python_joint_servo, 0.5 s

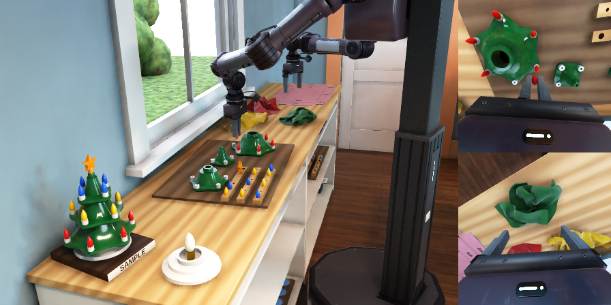R joints 29 6 14 63 -35 -93 19, 582 -311 165, 0 0 -100, 0 100 0, 110. L joints 42 34 -57 67 -74 -35 119, 496 229 99, -1 0 -100, -22 98 0, 12. Torso joints 891. Base. Camera -533 1470 626, 61 -71 -35, -77 -64 -4
right.servo_j([0.504, 0.105, 0.243, 1.101, -0.604, -1.620, 0.340])
right.gripper.move(0.110)
left.servo_j([0.728, 0.587, -0.987, 1.172, -1.298, -0.617, 2.081])
left.gripper.move(0.012)
torso.move(0.891)
base.move(0.000, 0.000, 0.000)

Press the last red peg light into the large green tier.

right.servo_j([0.502, 0.104, 0.246, 1.105, -0.605, -1.622, 0.340])
left.servo_j([0.860, 0.341, -1.034, 0.794, -1.206, -0.616, 1.940])
left.gripper.move(0.000)
